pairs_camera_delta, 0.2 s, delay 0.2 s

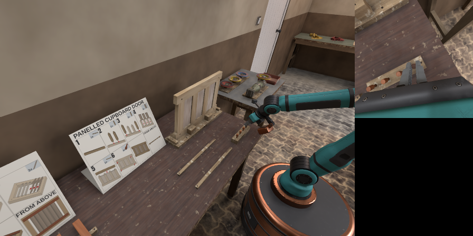R 448 37 1207, -29 49 82, 82 -31 48, 11. Base. Camera 774, 3 -82 -58

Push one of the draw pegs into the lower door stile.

position x=-6 y=-38 z=-18 rotation rx=-3.0 ry=+1.3 rz=+3.6 grip=-11
